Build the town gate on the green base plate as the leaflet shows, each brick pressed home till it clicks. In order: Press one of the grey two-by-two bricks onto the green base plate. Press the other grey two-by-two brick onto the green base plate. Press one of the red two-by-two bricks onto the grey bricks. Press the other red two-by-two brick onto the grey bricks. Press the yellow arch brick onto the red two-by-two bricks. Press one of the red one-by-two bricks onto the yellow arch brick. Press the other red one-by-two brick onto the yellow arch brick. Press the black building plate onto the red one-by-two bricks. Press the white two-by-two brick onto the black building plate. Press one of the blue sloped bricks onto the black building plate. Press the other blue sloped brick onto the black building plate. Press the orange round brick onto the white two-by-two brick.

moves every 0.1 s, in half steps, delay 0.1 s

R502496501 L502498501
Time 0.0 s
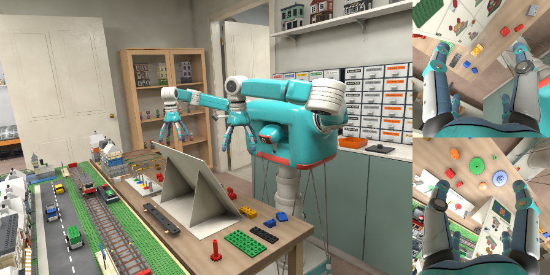C512 R453565567500600500551501414126t500427623i572500623m500572623r428500623e478522634 L527560477501600500449500586126t500573623i573500623m500427623r427500623e585518435

R502492501 L502492501
R502482501e496504499 L502482501e498498499
R503468499e494502498 L503468502e497490498
R502458501e495490497 L503458502e497476501
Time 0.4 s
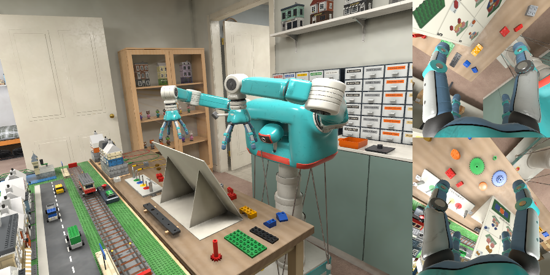C512 R453562567500600500551501414126t500427623i572500623m500572623r428500623e478522634 L527558477501600501449500586126t500573623i573500623m500427623r427500623e585518435

R503450502e498482496 L502450501e498470503
R502450501e499480494 L502450501e498470503
R502458501e498478496 L502458501e499472502
R502458501e499474497 L502458501e499468502
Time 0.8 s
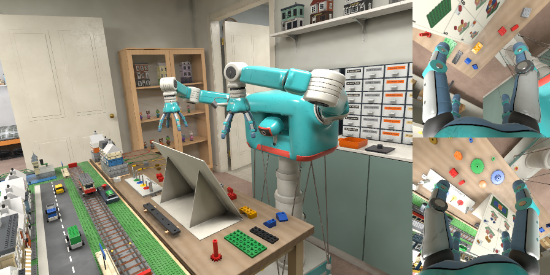C512 R453552567500600500550501414126t500427623i572500623m500572623r428500623e477519632 L527548477501600501449500586126t500573623i573500623m500427623r427500623e584511436

R502458501e499474497 L502458501e500468500
R502456501e499472497 L503456499e500466500
R502454501e499470497 L502454501e499464502
R501452498e501470496 L502454501e499464502
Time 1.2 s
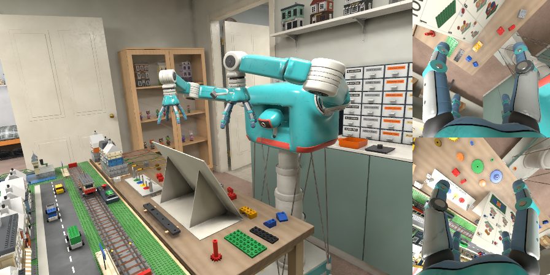C512 R454543567500600500550501414126t500427623i572500623m500572623r428500623e477513632 L527539477501600501449500586126t500573623i573500623m500427623r427500623e584504436

R503458499e501472496 L502458501e499466502
R502462501e499474497 L502462501e500470500
R502460501e499476497 L502460501e499468502
R502462501e499478497 L502462501e499470502
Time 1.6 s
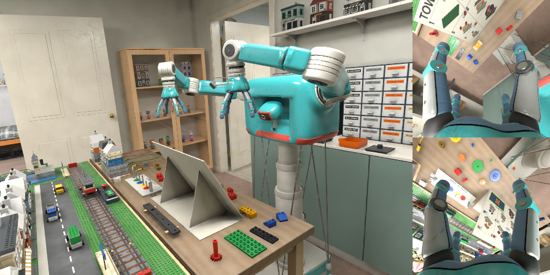C512 R453534567500600500550501414126t500427623i572500623m500572623r428500623e477506631 L527530477501600501449500586126t500573623i573500623m500427623r427500623e584497437

R502468501e498482496 L502466501e498476499
R502476501e498488499 L502476501e498480499
R502488501e498498499 Le498492499
Re500506500
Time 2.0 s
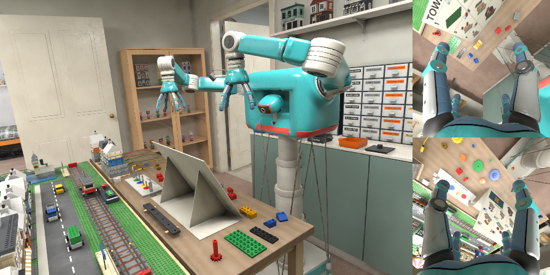C512 R453529567500600500550500414126t500427623i572500623m500572623r428500623e477502630 L527524477501600500449500586126t500573623i573500623m500427623r427500623e583491437

Re498504499 Le500502500
hold
hold
hold
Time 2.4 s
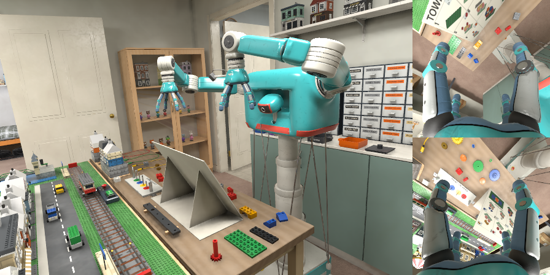C512 R453529567500600501550501414126t500427623i572500623m500572623r428500623e477503630 L527524477501600500449500586126t500573623i573500623m500427623r427500623e583491436

Li504500498r496500498
Li511500494r489500494
Li516500491r484500491
Li518500488r482500488
Li514500491r486500491
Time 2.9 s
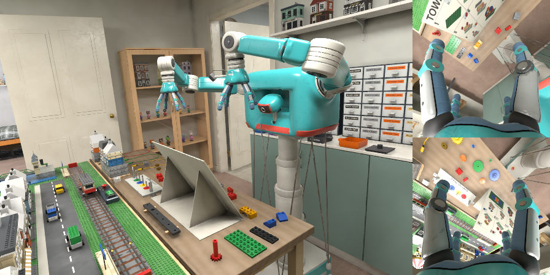C512 R453529567500600501550501414126t500427623i572500623m500572623r428500623e477503630 L527524477501600500449500586126t500573623i582500618m500427623r418500618e583491436

Li509500493r491500493
Li504500497r496500497
hold
R502494501 L504494498500498500500t500496500m500504500
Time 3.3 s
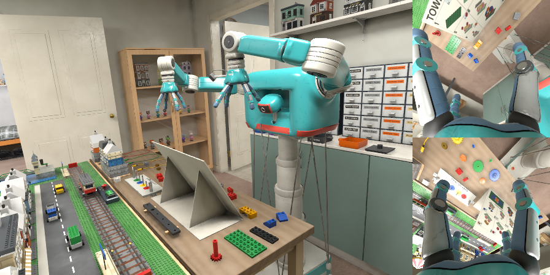C512 R453529567500600501550501414126t500427623i572500623m500572623r428500623e477503630 L527524477501600500449500586126t500573623i596500609m500427623r404500609e583491436

R504476505e502480504 L511484491500492500500t500488500m500512500e516482494
R508456510e505460511 L522474478500482500500t500488500m500512500e534466489
R519456529e511454534 L538482458499464502500t500490500m500511500e559458479
R530472553e520458564 L550500439499450502500t500493500m500511500e575474470
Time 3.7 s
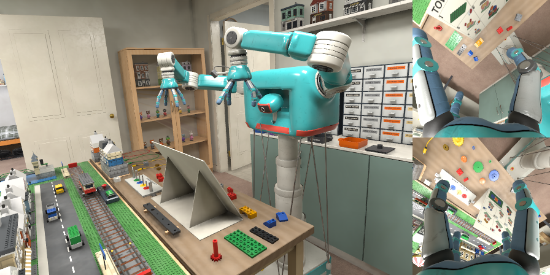C512 R454523569500600500550501414126t500427623i572500623m500572623r428500623e477498630 L530521474501600501440500580108t500561623i596500609m500439624r404500609e587487435

R543492576e533458591 L548516431500444500500t500495500m500511500e576496469
R552510592e545468609 L542526429500442500500t500495500m500511500
R555520599e551488611 L535532429500442500500t500494500m500511500
R555522599498500499500e559494604 L527536429500442500500t500493500m500511500
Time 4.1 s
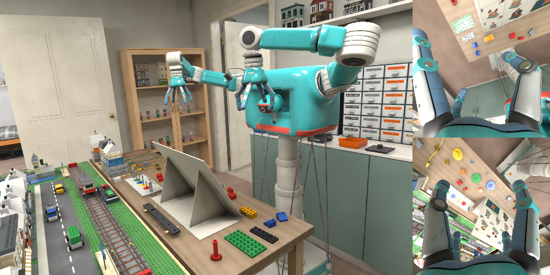C512 R464523586499600500550501414126t500427623i572500623m500572623r428500623e484490649 L540526458500600500412500548088t500553624i596500609m500452624r404500609e603484429

R550520591e565490593 L519542428500444500500t500492500m500511500
R545516580 L511546428499444502500t500492500m500512500
R536512562 L506548430499444502500t500493500m500507500
R525506545 L504548433500446500500t500490500m500506500
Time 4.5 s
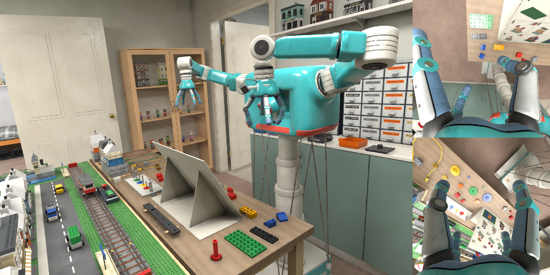C512 R474528605499600500550500414126t500427623i572500623m500572623r428500623e498487670 L543536443500600500400500506065t500544624i596500609m500465624r404500609e613488426

R513502523 L505542446500464500500t500488499m500504499
L505530463497484501500t500497499m500506499
R500498500 L505514482497494501500t500491497i497500502m500518494r503500502
L502502497500498500500t500498500i500500499m500502500r500500499
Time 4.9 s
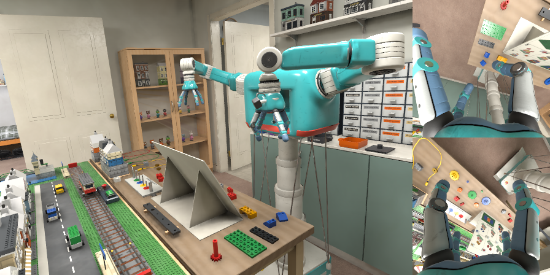C512 R476529609500600500551500414126t500427623i572500623m500572623r428500623e504486675 L544545432500600500401500483050t500534623i596500609m500471623r404500609e616492424

Lt500489497i498500502m500511496r502500502
Lt500499501i502500498m500492502r498500498
hold
hold
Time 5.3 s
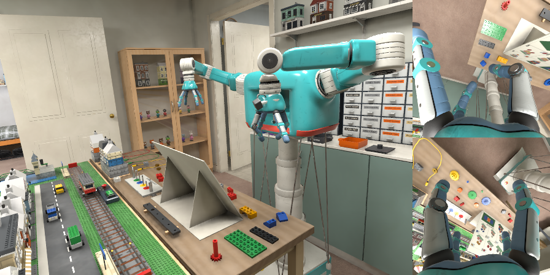C512 R476529609500600500551500414126t500427623i572500623m500572623r428500623e504486675 L544545432500600500401500483037t500527622i596500609m500477621r404500609e617492424

R502496501 Lm500496501
L502494501i502500498r498500498
R502496501 Li502500498r498500498
L502496501i502500498r498500498
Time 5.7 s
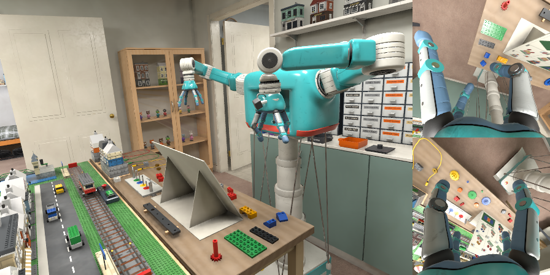C512 R476529609500600500551500414126t500427623i572500623m500572623r428500623e504486675 L544544432500600500401500483045t500529623i593500612m500471623r407500612e617492424

Li502500498r498500498
Li502500498r498500498
Li502500498r498500498 B500500496
B500500486
B500500470
R504496505 L501496503 B500499455
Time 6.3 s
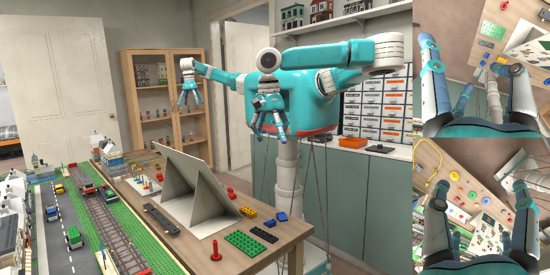C512 R477529610500600500549500413126t500427623i572500623m500572623r428500623e505486676 L543544432500600500401500484045t500529623i590500614m500471623r410500614e615492424

L499496504 B500498444
R499500502 L496498502 B500496436
R499500502 B500495430
B500493430
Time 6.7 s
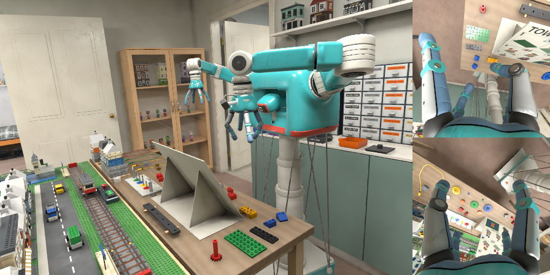C512 R486529628500600500535500406126t500427623i572500623m500572623r428500623e525486688 L523544442500600500400500500045t500529623i590500614m500471623r410500614e593492422

B500491433
B501489439
B501487447
B501485460
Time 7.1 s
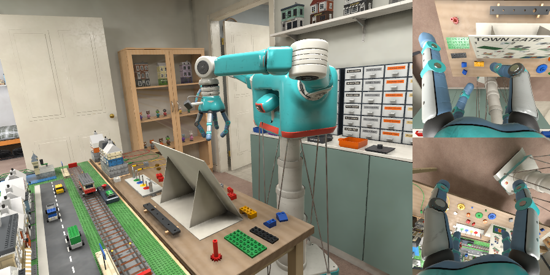C512 R502529647499600500516500401126t500427623i572500623m500572623r428500623e551486699 L500544458500600500402500520045t500529623i590500614m500471623r410500614e564492424

B502484473
R500496500 L503498499 B503482486
R498498499 B504482494
B507481490
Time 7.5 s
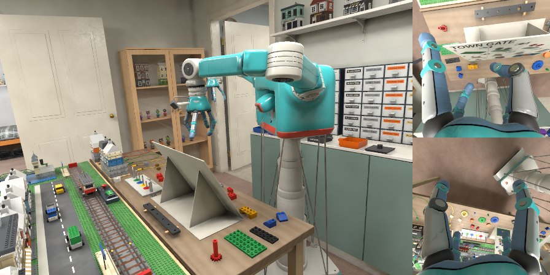C512 R509529654499600500507500400126t500427623i572500623m500572623r428500623e563486701 L492544466500600500404500528045t500529623i590500614m500471623r410500614e553492427

B510481483
B513480484
B517479481
B520479474
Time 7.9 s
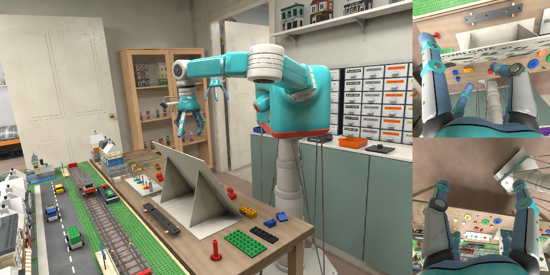C512 R514529661499600500498500400126t500427623i572500623m500572623r428500623e572486703 L481544475500600500407500537045t500529623i590500614m500471623r410500614e538492430

B522478468
R501498503 B525477463
L499498502 B527476457
B529475451
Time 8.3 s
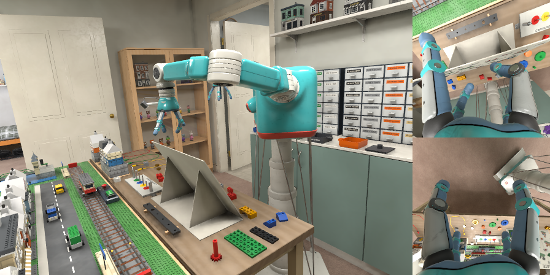C512 R521528672499600500483500401126t500427623i572500623m500572623r428500623e584486705 L460544492500600500413500550045t500529623i590500614m500471623r410500614e510492440

B530473446
B532472444
B533470442
L499498502 B533468440
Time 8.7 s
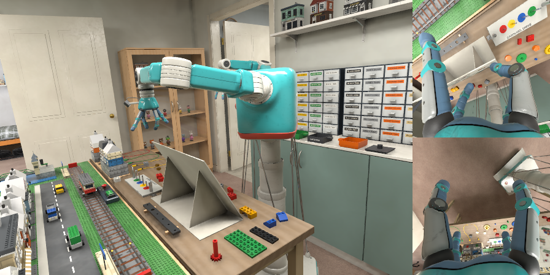C512 R533528685500600500463500407126t500427623i572500623m500572623r428500623e602486703 L434544523500600500426500568045t500529623i590500614m500471623r410500614e472492461

R502498501 L501498503 B532467439
B532464440
B532462442
B530460444
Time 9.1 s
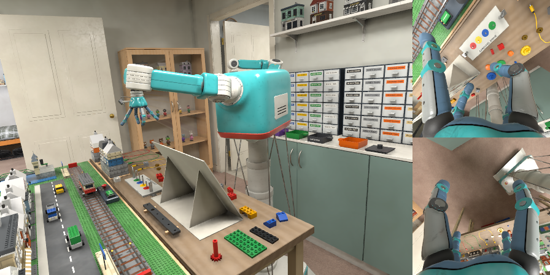C512 R549528696500600500441500419126t500427623i572500623m500572623r428500623e620486698 L414544563500600500445500583045t500529623i590500614m500471623r410500614e435492494

B528459446
B527456452
B525454458
B522453462
